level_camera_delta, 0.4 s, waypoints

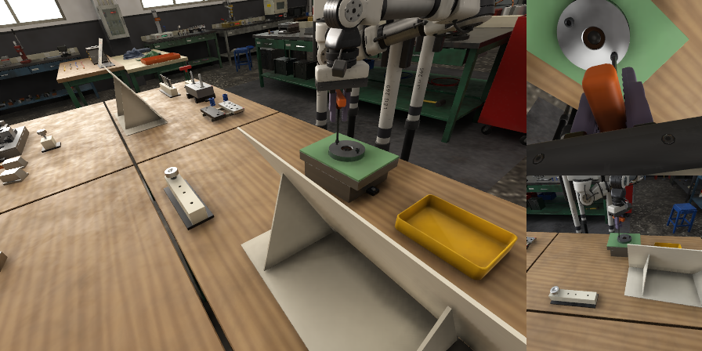R 161 256 610, 0 100 0, -100 0 7, 17. Base. Camera 429, -6 56 83, 99 11 0

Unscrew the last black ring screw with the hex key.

R501500501499391501483 B500500500
